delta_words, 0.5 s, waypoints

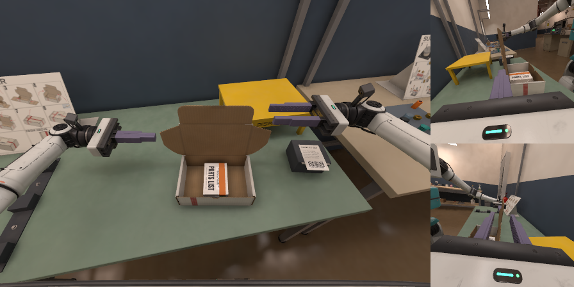R 172 306 369, -100 0 1, 1 2 100, 45. L -209 404 368, 99 10 7, 7 0 -100, 0. Base. Head 0 50. Camera 578, 0 76 64, 100 0 0

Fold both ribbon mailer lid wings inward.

R left 76 tipaway 0 close 45 L down 1 near 1 tipaway 0 B499500500 E500500
